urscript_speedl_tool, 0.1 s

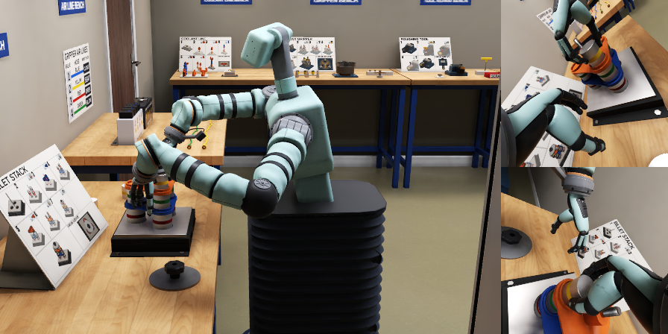R -253 506 1596, 0 100 0, -82 0 -57, 33, tips 13 16 104, 18 62 105, 3 63 105. L -282 546 1462, 0 100 0, 56 0 -83, 58, tips 12 -4 105, 18 -74 105, 3 -74 105. Base. Camera 707, 0 28 96, 100 0 0

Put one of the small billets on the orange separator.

speedl(in_tool([0.000, 0.000, 0.000, 0.00, 0.00, 0.00]), a=5) # right
rq_move(131) # right
set_thumb([0.000, -0.012, 0.001]) # right
set_index([0.001, 0.010, 0.000]) # right
set_middle([-0.001, 0.016, 0.001]) # right
speedl(in_tool([0.000, 0.000, 0.000, 0.00, 0.00, 0.00]), a=5) # left
rq_move(72) # left
set_thumb([0.000, 0.000, 0.000]) # left
set_index([0.000, 0.000, 0.000]) # left
set_middle([0.000, 0.000, 0.000]) # left
set_base([0.000, 0.000, 0.00])
